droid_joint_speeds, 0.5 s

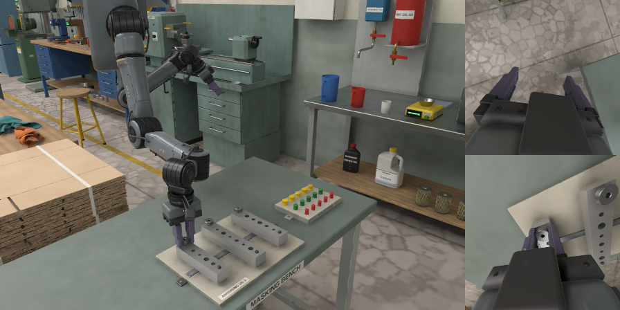R joints 0 17 64 77 70 -97 119, 118 -683 885, 0 0 -100, 96 28 0, 25. L joints -9 -5 4 135 -45 -92 39, 430 202 1085, 57 0 -82, 0 -100 0, 94. Torso joints 578. Base. Camera 11 -1596 1526, 24 89 -39, 96 -27 -2

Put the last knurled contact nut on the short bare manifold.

[0.00, 0.01, -0.01, -0.02, 0.05, -0.01, 0.87, 0.57, 0.00, 0.00, 0.00, 0.00, 0.00, 0.00, -0.01, 0.00, -0.001, 0.000, 0.000, 0.000]
